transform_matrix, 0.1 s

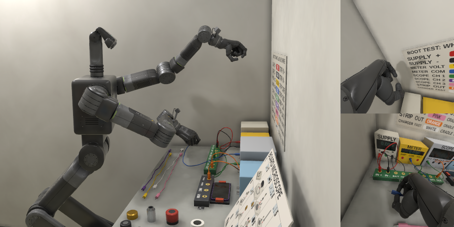R 479 147 806, 28 32 -90, 81 -59 4, 0, tips 18 36 105, 18 58 107, 7 45 63, -10 42 56, -22 42 51. L 723 63 1259, 39 -20 -90, -91 -27 -33, 9, tips 17 -30 106, 18 -64 108, 6 -44 74, -10 -40 66, -22 -39 59. Base. Camera 271 -1491 1339, 5 98 -21, 100 -7 -5
right matrix: 0.519 0.806 0.284 0.479 0.740 -0.590 0.323 0.147 0.428 0.042 -0.903 0.806; gripper: 0.000; thumb: 0.018 0.036 0.105; index: 0.018 0.058 0.107; middle: 0.007 0.045 0.063; ring: -0.010 0.042 0.056; little: -0.022 0.042 0.051
left matrix: 0.172 -0.906 0.387 0.723 -0.942 -0.266 -0.204 0.063 0.288 -0.330 -0.899 1.259; gripper: 0.009; thumb: 0.017 -0.030 0.106; index: 0.018 -0.064 0.108; middle: 0.006 -0.044 0.074; ring: -0.010 -0.040 0.066; little: -0.022 -0.039 0.059
base: 0.000 0.000 0.000

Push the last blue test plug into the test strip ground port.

right matrix: 0.437 0.857 0.273 0.483 0.836 -0.499 0.229 0.138 0.332 0.128 -0.935 0.821; thumb: 0.018 0.041 0.102; index: 0.019 0.052 0.104; ring: -0.010 0.044 0.055; little: -0.021 0.042 0.050
left matrix: 0.172 -0.906 0.387 0.723 -0.942 -0.266 -0.203 0.063 0.287 -0.330 -0.899 1.259; little: -0.021 -0.040 0.058
